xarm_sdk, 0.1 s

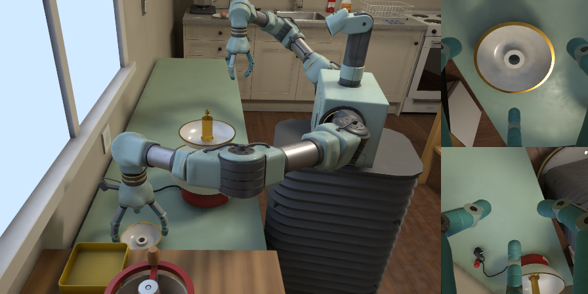R 406 -304 264, 0 0 -100, -72 70 0, 59, tips 0 -38 146, 32 19 146, -33 19 146. L 551 412 64, 0 0 -100, 46 -89 0, 124, tips 0 70 147, 61 -35 147, -60 -35 147. Base. Camera 223 1095 733, 15 -85 -50, -98 -19 3
right.set_servo_cartesian([406.4, -304.2, 264.2, 179.8, -0.1, -134.1])
right.set_gripper_position(355)
right.move_thumb(0.0, -37.9, 146.4)
right.move_index(32.2, 18.5, 146.4)
right.move_middle(-32.8, 18.9, 146.3)
left.set_servo_cartesian([551.3, 411.8, 64.0, 179.8, -0.2, 27.3])
left.set_gripper_position(739)
left.move_thumb(0.0, 69.6, 146.8)
left.move_index(60.8, -35.1, 146.8)
left.move_middle(-60.2, -35.1, 147.0)
base.move(0.0, 0.0, 0.0)

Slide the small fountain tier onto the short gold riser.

right.set_servo_cartesian([406.4, -304.0, 264.3, 179.8, 0.0, -134.1])
right.set_gripper_position(353)
right.move_thumb(0.0, -37.4, 146.4)
right.move_index(32.4, 18.5, 146.4)
right.move_middle(-33.1, 19.2, 146.3)
left.set_servo_cartesian([550.2, 412.1, 44.1, 179.8, -0.1, 27.3])
left.set_gripper_position(742)
left.move_thumb(0.0, 69.8, 146.7)
left.move_index(61.1, -35.3, 146.7)
left.move_middle(-60.4, -35.3, 146.9)
base.move(0.0, -0.3, 0.0)
